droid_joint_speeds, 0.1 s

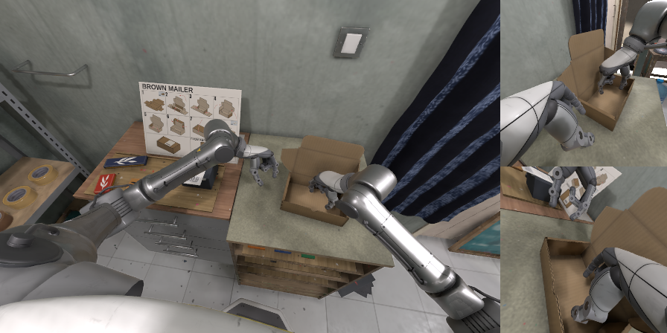R joints 22 34 -40 119 33 -73 16, 551 -118 922, -2 -2 -100, 74 67 -3, 41, tips 12 11 134, 16 91 135, 7 47 80, -11 43 71. L joints 27 35 -33 117 61 -69 25, 546 70 978, -30 -36 -88, -78 63 0, 25, tips 14 -22 134, 16 -80 136, 7 -47 80, -11 -43 72. Torso joints 846. Base. Head 15 50. Camera 130 20 1540, 62 17 -77, 26 -97 0

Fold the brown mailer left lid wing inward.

[-0.06, -0.07, -0.06, -0.23, -0.09, 0.22, -0.10, 0.60, 0.000, 0.000, 0.000, 0.000, 0.000, 0.000, 0.000, 0.000, 0.000, 0.000, 0.000, 0.000, 0.00, 0.00, 0.00, 0.00, 0.00, 0.00, 0.00, 0.76, 0.000, 0.000, 0.000, 0.000, 0.000, 0.000, 0.000, 0.000, 0.000, 0.000, 0.000, 0.000, 0.000, 0.000, 0.000, 0.00, 0.00, 0.00]
